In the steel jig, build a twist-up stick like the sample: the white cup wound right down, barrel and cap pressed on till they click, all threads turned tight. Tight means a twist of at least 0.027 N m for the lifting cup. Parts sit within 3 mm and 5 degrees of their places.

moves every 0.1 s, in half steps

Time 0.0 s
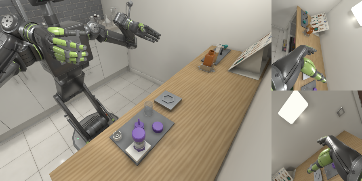C540 R455536354593521529527511404096t515488623i521606624m504606625r487607622l472604602e357569326 L517561445551514415425459449096t515512623i521394624m504394625r487393622l472396602e483601522

R497498501 L497498501
B504500500
B516499500
B529497500
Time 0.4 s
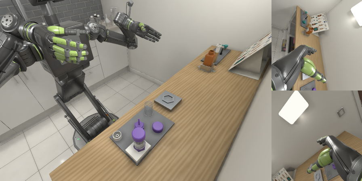C540 R457535353594521528527510404096t515488623i521606624m504606625r487607622l472604602e359569325 L519560444551513415424459449096t515512623i521394624m504394625r487393622l472396602e485601520

B539496500
B543496500
B539496500
B528497500
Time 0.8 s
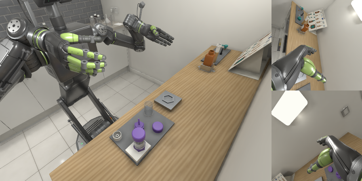C540 R473537337593522529527511404096t515488623i521606624m504606625r487607622l472604602e372569312 L535562428550514415425459449096t515512623i521394624m504394625r487393622l472396602e498601507

B514499500
hold
hold
hold
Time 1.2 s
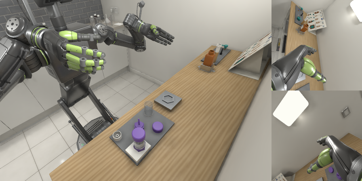C540 R471535339593521528527510404096t515488623i521606624m504606625r487607622l472604602e374569310 L533561430551513415424459449096t515512623i521394624m504394625r487393622l472396602e500601506

hold
hold
hold
hold
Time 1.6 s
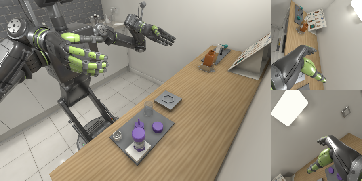C540 R473536337593522529527511404096t515488623i521606624m504606625r487607622l472604602e374569310 L535562428550514415425459449096t515512623i521394624m504394625r487393622l472396602e500601505

hold
hold
hold
hold
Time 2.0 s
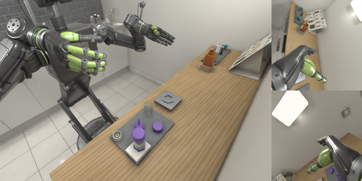C540 R472535338593521529527511404096t515488623i521606624m504606625r487607622l472604602e374569310 L534561429551514415425459449096t515512623i521394624m504394625r487393622l472396602e500601505

Li501500500r500513502l500503502
Li502500500m501500500r501546492l502524507
Li502500500m502500500r502560468l506556494
Lr502547450l507560465
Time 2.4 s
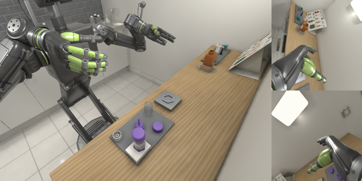C540 R472536338593522529527511404096t515488623i521606624m504606625r487607622l472604602e374569310 L535561429551514415425459449096t515512623i523395624m505394625r488451601l476441604e500601505

R497498501 Lr502519457l504535454
Lr501504477l501507468
Ll500499487
Lt500498501i500503501m500502500r500500497l501499495
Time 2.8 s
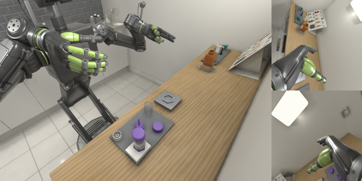C540 R472536338593522529527511404096t515488623i521606624m504606625r487607622l472604602e374569310 L535561429551514415425459449096t515512623i523395624m506394625r490460567l478461562e500601505

L493508487504506502500t500488501i500514501m500512500
L489520469512516504500t500489501
L484534449520528504500t500494500i501504500m500510500
L479542432527538505500t500496500i501501500
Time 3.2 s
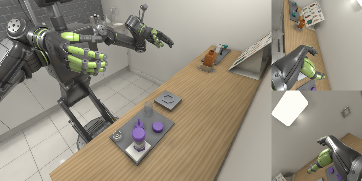C540 R472536338593522529527511404096t515488623i521606624m504606625r487607622l472604602e374569310 L532568420536525410418462456080t515501624i524406626m506407625r490460566l479461560e501602503

L471548430531544505500t500492501i500504500m500503500r500500499l500500499
L461548432534548504500t500498500i500500499m500501500
L458546435534550500500i500500499
L460542438535552498500t500502500i500499500
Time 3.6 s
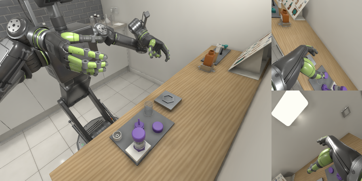C540 R472536338593522529527511404096t515488623i521606624m504606625r487607622l472604602e374569310 L523580404503549413407469480075t515498624i524408625m506408625r490460565l479461559e503601497

L465542438534550495500r500500501
L468542436534550491500
L470542437533550488500
L470540437534550486500
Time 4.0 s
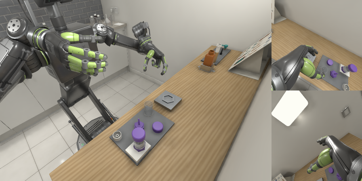C540 R472536338593522528527511404096t515488623i521606624m504606625r487607622l472604602e374569310 L515590391477571433403477509075t515498625i524408625m506408625r490460566l479461559e507599487

L470540437532550483500
L470540437530550482500
L467542438527550478500
L466544437527550476500
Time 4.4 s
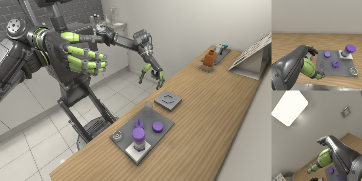C540 R472536338593522528527511404096t515488623i521606624m504606625r487607622l472604602e374569310 L509601377469587463410485541075t515498625i524408625m506408625r490460566l479461559e509597472

L466546437523548474500
L464548436521548473500
L462554435519550469500e492490437
L462560435517550468500
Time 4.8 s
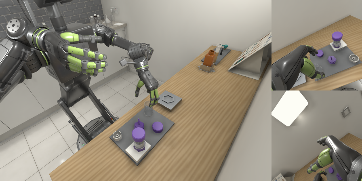C540 R472536337593522528527511404096t515488623i521606624m504606625r487607622l472604602e374569310 L501613363480597489429494570075t515498625i524408625m506408625r490460566l479461559e508595458

L461564436514548469500
L463566442510542472500
L473562456505532478500
L482554475501522485500
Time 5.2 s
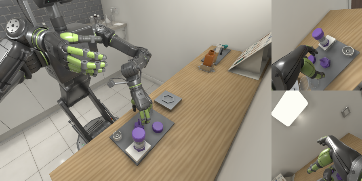C540 R472536337593521529527511404096t515488623i521606624m504606625r487607622l472604602e374569310 L495628352498600500452499587075t515498625i524408625m506408625r490460566l479461559e504597447

L491534491500512491500
hold
L499500502
hold
hold
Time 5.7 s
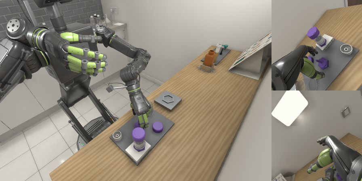C540 R472536338593521529527511404096t515488623i521606624m504606625r487607622l472604602e374569310 L495631351500600500455500589075t515498625i524408625m506408625r490460566l479461559e502598446

hold
L500496504
L499494506
hold
hold
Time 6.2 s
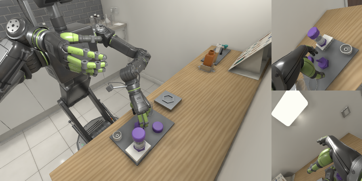C540 R472536337593521529527511404096t515488623i521606624m504606625r487607622l472604602e374569310 L495630351500600500454500589075t515498625i524408625m506408625r490460566l479461559e502598446

L501498503
hold
L502502501t500497500i500505500m500505500
L502512496
L501524494500502500500t500497500i500505500m500505500
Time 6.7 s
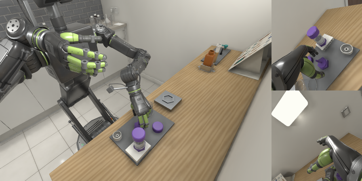C540 R472536337593521529527511404096t515488623i521606624m504606625r487607622l472604602e374569310 L495633350500600500455500589068t515496625i524413625m506413625r490460566l479461559e502599446

L500532496t500497500i500505500m501505500
L499534497t500497500i500505500m501505500
L500526500t500497500i500505500m500505500
L499518502t500497500i500505500m500505500
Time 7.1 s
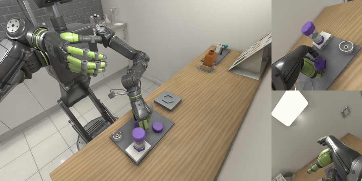C540 R472536337593521529527511404096t515488623i521606624m504606625r487607622l472604602e374569310 L495639349500600501455500589059t515493625i524419625m506419625r490460566l479461559e500602446

L499508502t500497500i500505500m500505500
L498504504t500497500i500505500m500505500
Lt500496500i500505500m500505500
L501498503t500496500i500505500m500505500
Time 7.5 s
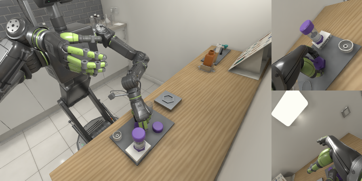C540 R472536337593521529527511404096t515488623i521606624m504606625r487607622l472604602e374569310 L495641349500600500455500589048t515489625i524425625m506425625r490460566l479461559e500603446

Lt500496500i500505500m500505500
Lt500495500i500505500m500505500
Lt500497500i500501500m500501500
Lt500488498i499504499m500504498r500499498l500500499
Lt501480497i499508498m499508497r500500497l500500497
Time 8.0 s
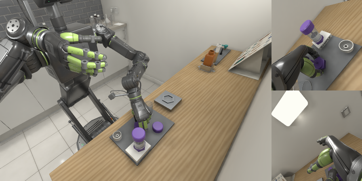C540 R472536337593521529527511404096t515488623i521606624m504606625r487607622l472604602e374569310 L495641349500600500455500589044t515487625i524427626m507428626r490460566l479461559e500603446

Lt501477496i499510498m499510497r500500497
Lt502477496i499513498m500512497r500500497l501499497
Li499513497r500500497
L498490504m500512496r500500497l501499498
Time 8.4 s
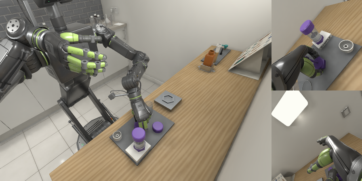C540 R472536337593521529527511404096t515488623i521606624m504606625r487607622l472604602e374569310 L495641349500600500455500589042t515486624i524428626m507428626r490460562l479460555e500603446

L498468504500496500500t502476496i499512497r500500497l500500498
L503442506500492500500e511472492
L510422515500484500500r500499497l500500498e515462492
L524416527500478500500e518462500
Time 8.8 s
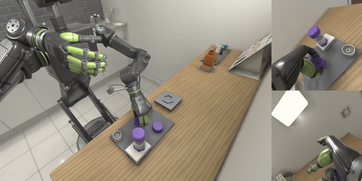C540 R472536337593521529527511404096t515488623i521606624m504606625r487607622l472604602e374569310 L496630351500600500449500586042t515486625i524429625m507429625r490460559l479460553e502598445

L539426541500474500500e521468516
L552442555500470500500r499499499l500499499
L561462564500468500500
L566480569500468500500
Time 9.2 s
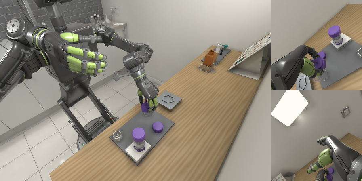C540 R472536337593521529527511404096t515488623i521606624m504606625r487607622l472604602e374569310 L507617361500600500431500573042t515486625i524429625m507429625r490458557l478459552e507592451

L568496572502466501500r500499499
L568504572503466499500
L567510570501468498500e512496554
L566514569500468500500e509500555
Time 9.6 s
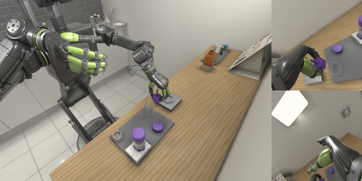C540 R472536338593521529527511404096t515488623i521606624m504606625r487607622l472604602e374569310 L522618377500600500415500553042t515486625i524429625m507429625r490458556l478458551e510592463

L566520569500468500500e504506552
L564528568501470498500
L558536562501474498500
L548546550500480500500
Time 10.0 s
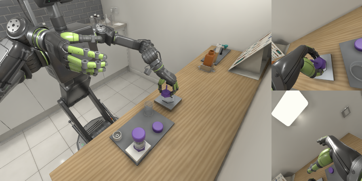C540 R472536338593521529527511404096t515488623i521606624m504606625r487607622l472604602e374569310 L536624391500600500405500533042t515486625i524429625m507429625r490458556l478458551e510594475

L527548530500488500500
L509540514500494500500
L502522505
hold
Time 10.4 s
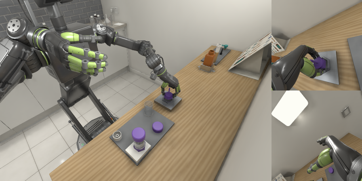C540 R472536338593522529527511404096t515488623i521606624m504606625r487607622l472604602e374569310 L540633395500600500404500527042t515486625i524429625m507429625r490458556l478458551e509598478

hold
L497496501
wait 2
L496496498
Lt503476495r500499499
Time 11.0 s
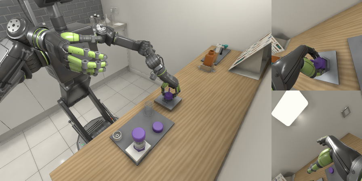C540 R472536338593522529527511404096t515488623i521606624m504606625r487607622l472604602e374569310 L540633395500600500404500527042t515486625i524429625m507429625r490458556l478458551e509598478

hold
hold
L499498502501500498500
L499498502504502497500
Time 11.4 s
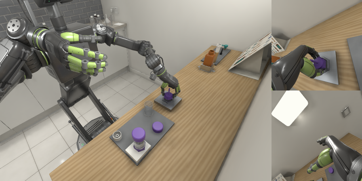C540 R472536338593522529527511404096t515488623i521606624m504606625r487607622l472604602e374569310 L540633395500600500404500527042t516486624i524429625m507429625r490457556l478458551e509598478

L498496499506502497500
L498496499506502497500
hold
L499502502
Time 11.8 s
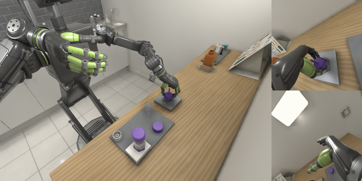C540 R472536338593522529527511404096t515488623i521606624m504606625r487607622l472604602e374569310 L540633395502600504404501528042t516486624i524429625m507429625r490457556l478458551e509597476

L499506502
L499508502
L499508502
L499508502
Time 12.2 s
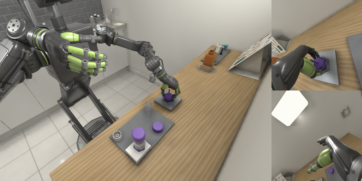C540 R472536338593522529527511404096t515488623i521606624m504606625r487607622l472604602e374569310 L540635395502600504404501528042t516486624i524429625m507429625r490457556l478458551e509598476

L497508501
hold
L499498502
hold
hold
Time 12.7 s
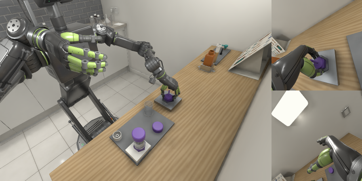C540 R472536338593522529527511404096t515488623i521606624m504606625r487607622l472604602e374569310 L540636395502600504404501528042t516486624i524429625m507429625r490457556l478458551e508599477

hold
hold
L499498502
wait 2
L498500504
L500502504496498503500
L500504504494498503500t501476496m499511497
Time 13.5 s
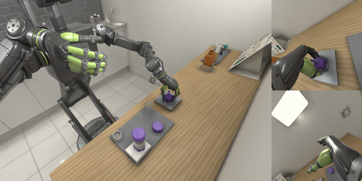C540 R472536338593521529527511404096t515488623i521606624m504606625r487607622l472604602e374569310 L540636395501600502404500528042t517486624i524429625m507429625r490457556l478458551e508599477

L500506504495498502500
L500508504496500503500
L500510504
L499498502500500500500
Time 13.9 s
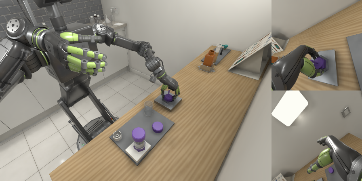C540 R472536338593521529527511404096t515488623i521606624m504606625r487607622l472604602e374569310 L540637395501600499404501528042t517487624i524429625m506429625r490457556l478458551e508599479

hold
L501498503
hold
Lt500475496m500510497
hold
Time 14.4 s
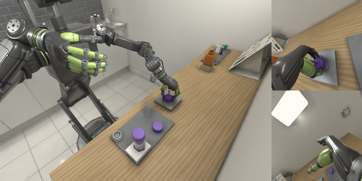C540 R472536338593521529527511404096t515488623i521606624m504606625r487607622l472604602e374569310 L540636395501600500404501527042t517487625i524429625m507429625r490457556l478458551e508599479

Lt499484498i499507499m500506498
Lt500496500i500502500m500502500
Lt500502500i500499500m499499500
Lt500503500i500496500m499496500
Lt500505500i500491500m500491500r500501501l500500501
Lt499512499i500481499m500480499r500502504
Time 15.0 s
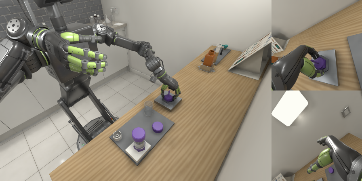C540 R472536338593522529527511404096t515488623i521606624m504606625r487607622l472604602e374569310 L541636395501600500404501527055t517492625i524422626m506422626r490458556l478458552e508599479

Lt499506500i500485500m500480499l501502505
Lt499501500i499493500m500491500r500501507l500501503
L497492501t499497500m500501500
L497470501i500502500r500500504l501502503
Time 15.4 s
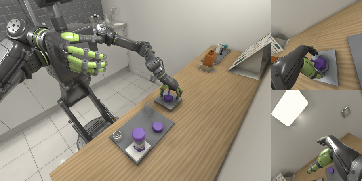C540 R472536338593522529527511404096t515488623i521606624m504606625r487607622l472604602e374569310 L541636395500600500404500527071t515496624i524411626m506409625r490459563l478460555e508599479

L493448496r500500502l501502503
L475434482502504501500r500500502l501501503
L454432467502508501500
L434448449500510500500
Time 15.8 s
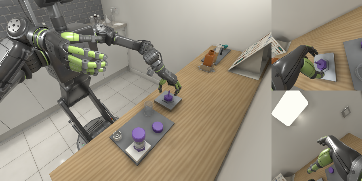C540 R472536338593522529527511404096t515488623i521606624m504606625r487607622l472604602e374569310 L536624392500600500405500530068t515495624i524412625m506411625r490459566l479461559e510595474

L422468438500510500500l500500501e498494436
L416484435500512500500e493498433
L416492435499512502500e487502430
L416496435499514502500
